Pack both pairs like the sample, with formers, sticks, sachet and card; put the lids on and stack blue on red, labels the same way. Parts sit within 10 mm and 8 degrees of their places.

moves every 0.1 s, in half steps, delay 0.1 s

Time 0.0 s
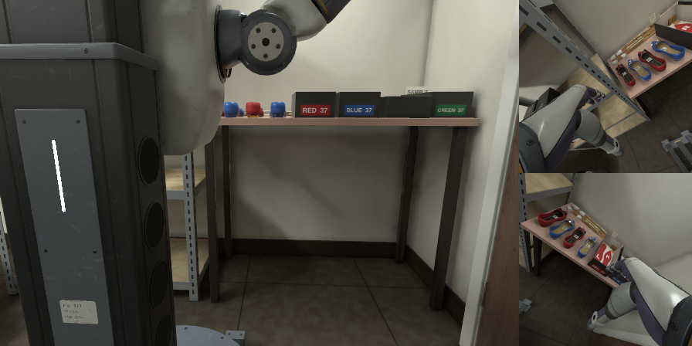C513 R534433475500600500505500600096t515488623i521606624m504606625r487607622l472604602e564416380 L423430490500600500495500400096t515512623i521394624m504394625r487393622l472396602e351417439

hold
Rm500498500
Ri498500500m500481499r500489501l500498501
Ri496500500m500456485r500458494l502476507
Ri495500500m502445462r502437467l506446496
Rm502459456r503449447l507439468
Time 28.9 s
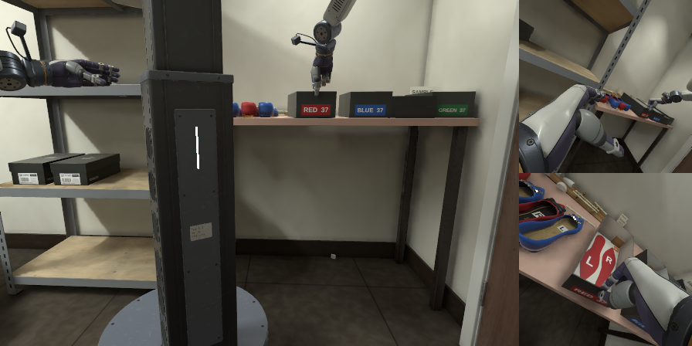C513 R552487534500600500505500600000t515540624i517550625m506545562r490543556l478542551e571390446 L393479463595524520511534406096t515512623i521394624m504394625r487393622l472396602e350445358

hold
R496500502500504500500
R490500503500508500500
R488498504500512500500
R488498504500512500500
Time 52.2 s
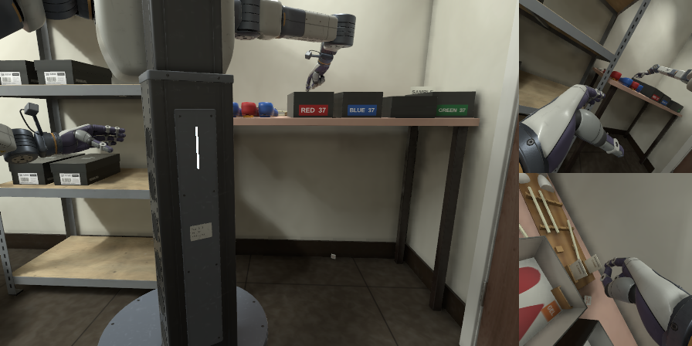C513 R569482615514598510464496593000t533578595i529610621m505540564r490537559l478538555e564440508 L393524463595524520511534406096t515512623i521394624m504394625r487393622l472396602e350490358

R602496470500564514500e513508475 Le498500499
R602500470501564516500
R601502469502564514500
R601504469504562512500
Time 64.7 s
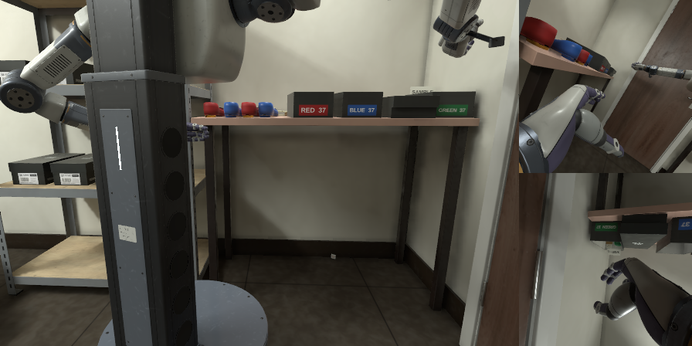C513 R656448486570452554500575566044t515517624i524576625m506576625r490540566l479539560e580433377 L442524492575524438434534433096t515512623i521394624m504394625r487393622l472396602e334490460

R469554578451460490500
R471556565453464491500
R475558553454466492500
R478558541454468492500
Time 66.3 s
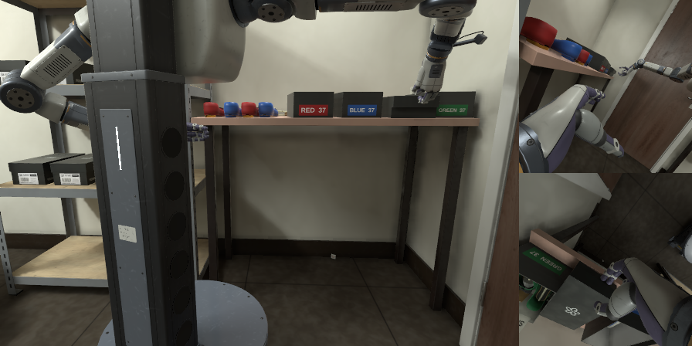C513 R640485512511528595497596472044t515517624i524576625m506576625r490540566l479539560e591444405 L442524492575524438434534433096t515512623i521394624m504394625r487393622l472396602e334490460

R500502500
hold
hold
hold
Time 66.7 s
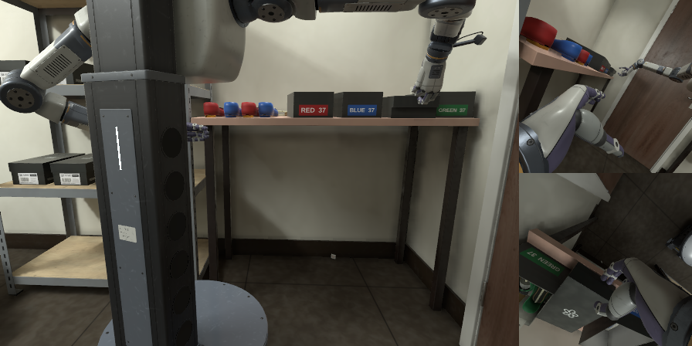C513 R640486512510530595497596471044t515517624i524576625m506576625r490540566l479539560e591444405 L442524492575524438434534433096t515512623i521394624m504394625r487393622l472396602e334490460

R501518506
R498536513497502500500
R498542520
R499532526
R503520527
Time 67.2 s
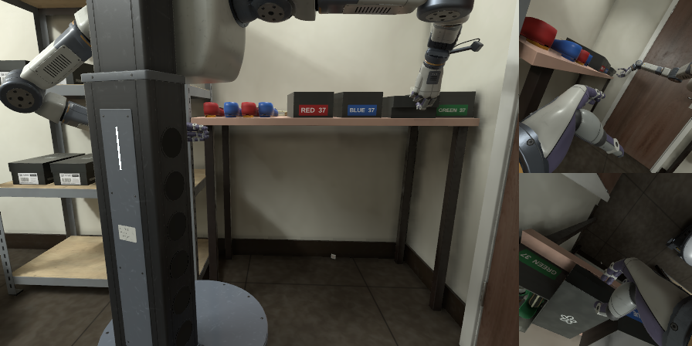C513 R640491514511531595497595470044t515517624i524576625m506576625r490540566l479539560e591446408 L442524492575524438434534433096t515512623i521394624m504394625r487393622l472396602e334490460

R504510530
R503504527
R501504523
hold
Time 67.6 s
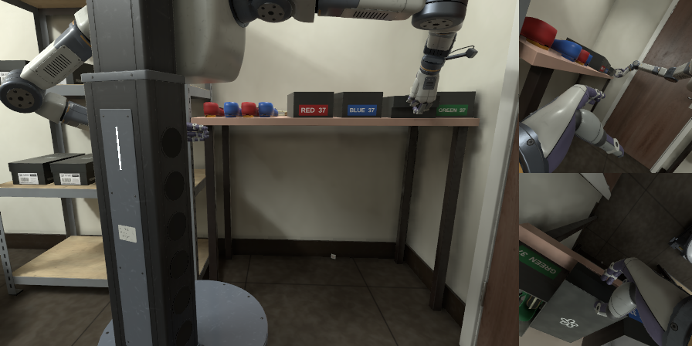C513 R640494520511531595497595469044t515517624i524576625m506576625r490540566l479539560e592448413 L442524492575524438434534433096t515512623i521394624m504394625r487393622l472396602e334490460

hold
hold
R500500500
R500502503
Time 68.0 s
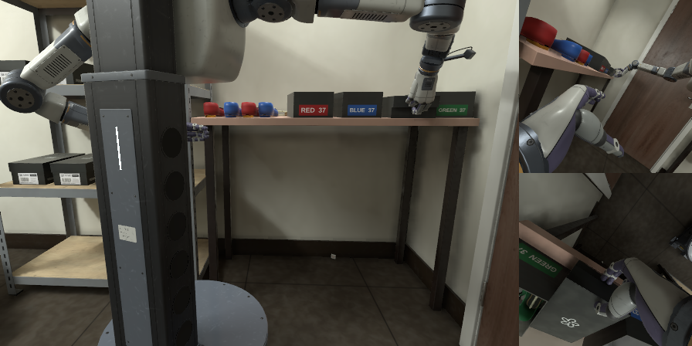C513 R640495521511531595497595469044t515517624i524576625m506576625r490540566l479539560e592448415 L442524492575524438434534433096t515512623i521394624m504394625r487393622l472396602e334490460

hold
hold
hold
Rt500505500i500495500m500495500
hold
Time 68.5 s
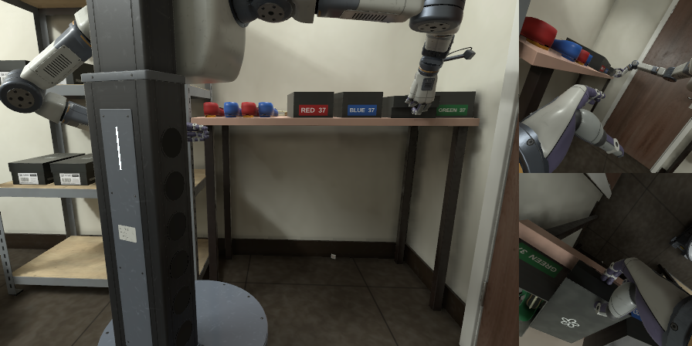C513 R640495522511531595497595469044t515517624i524576625m506576625r490540566l479539560e592449415 L442524492575524438434534433096t515512623i521394624m504394625r487393622l472396602e334490460

Rt500505500i500495500
R500500500t500501500i500499500m501500500
Rt501518496i499492498m500493497r500500498l500500499
Rt503534489i498484496m500485495r500500497l500500497
Rt505545481i498478493m499479492l501500497
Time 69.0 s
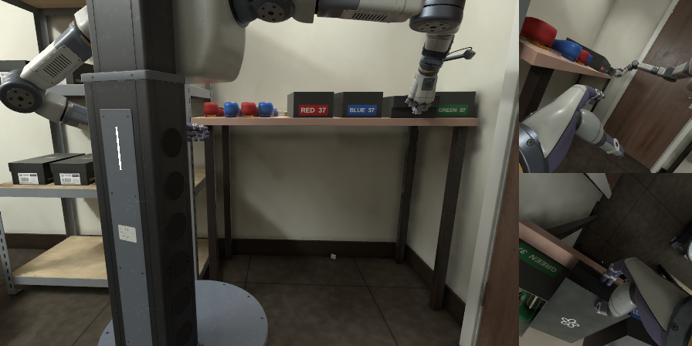C513 R640495522511531595497595469037t515520624i524572625m506572625r490540566l479539559e592449415 L442524492575524438434534433096t515512623i521394624m504394625r487393622l472396602e334490460

Rt505540483i498483494m499482493r500500497
Rt505541482i498480493m499477491r500500497l501501498
Rt505541482i498479493m499477490l501500498
Rr500500497l500500498
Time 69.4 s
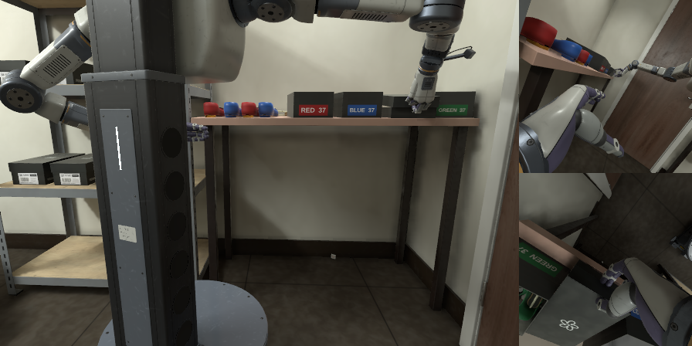C513 R640494522511531595497595470030t515525624i523569625m506571625r490540562l479539556e592449415 L442524492575524438434534433096t515512623i521394624m504394625r487393622l472396602e334490460

Rt505542481l500500498
R498494499 L483500503500502500500e497496493
R493480493m499477490r500501497l500501498 L454500506500506500500e494490484
R489472477 L419500511500510500500e486478482
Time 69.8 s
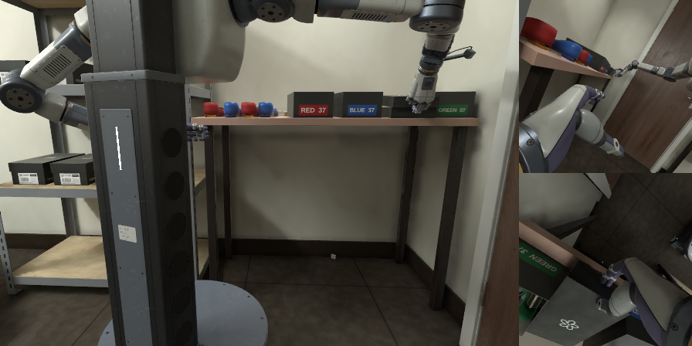C513 R640494521511531595496595469030t515525624i523568625m506571625r490540559l479540554e592448415 L441524492575524438434534433096t515512623i521394624m504394625r487393622l472396602e333489459

R487474456 L390500513500514500500e484472484
R487484446t507541481m499476489r499501499l500501499 L376500515500516500500e487478484
R488492447 L374500516500518500500e490480490
R492498463 L390500513500516500500e492486501
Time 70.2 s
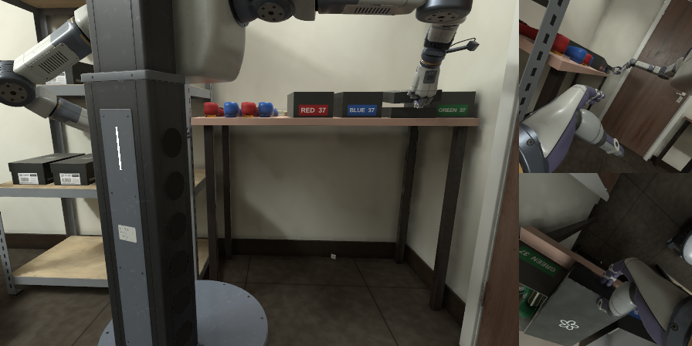C513 R638490514511531594497595469029t514526624i524568625m507571625r490541557l478541552e591445407 L421524495569524432428534439096t515512623i521394624m504394625r487393622l472396602e331485456

R496498482m498475489r500501499 L416500511498512499500e497496500
L448500507498508499500e504506498
L478500504e504506498
L494500501
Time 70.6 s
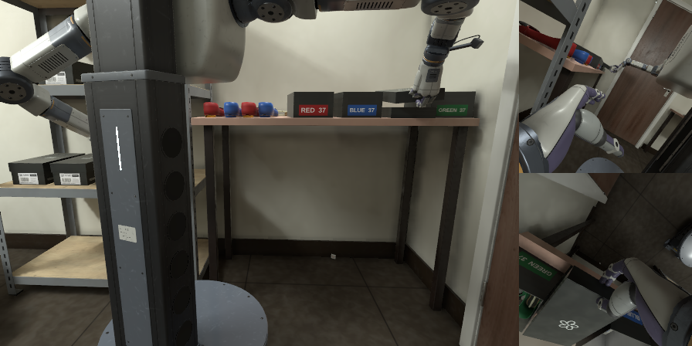C513 R637489509511531594497595469029t514526624i525568625m508572626r490542556l478541551e590444402 L403524497564524427424534445096t515512623i521394624m504394625r487393622l472396602e330483455

hold
Rt508541481m497474488r500501499
R498498496
R492498477
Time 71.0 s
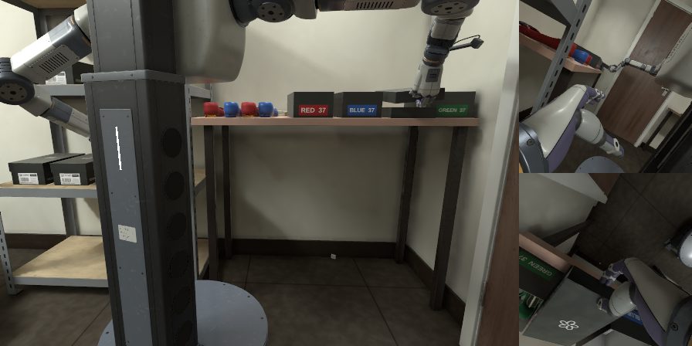C513 R637489509511531594497595469029t514526624i524568625m508571626r490542556l478541551e590444402 L402524497563524426423534445096t515512623i521394624m504394625r487393622l472396602e330484455

R485496455
R482496428
R485498411
R489500401
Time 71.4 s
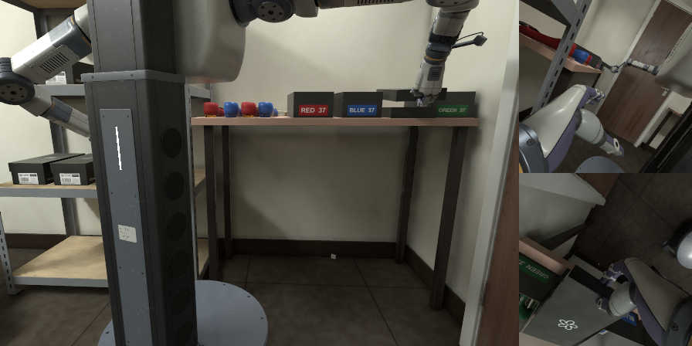C513 R634489502511531594497595469029t514526624i523569625m507571626r490543556l478541551e588440394 L403524497563524426423534445096t515512623i521394624m504394625r487393622l472396602e330484455

R489500401
R488498403
R486500402t508541482
R485502404500498503500
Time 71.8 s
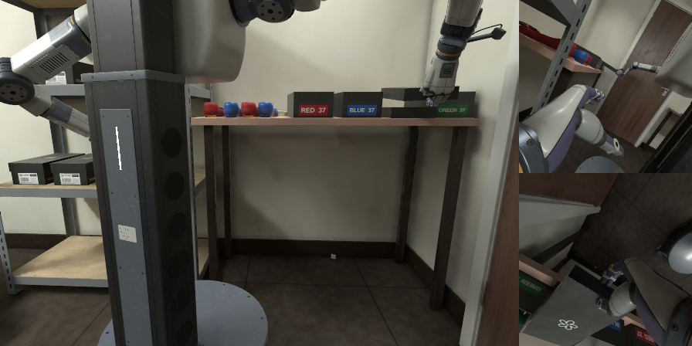C513 R632489482511531594497595469029t514526624i523569625m507571626r490543556l478541551e581432378 L403524497563524426423534445096t515512623i521394624m504394625r487393622l472396602e330484455

R483506402499496504500
R479508405499494504500
R477510405498494506500
R474512405497492508500
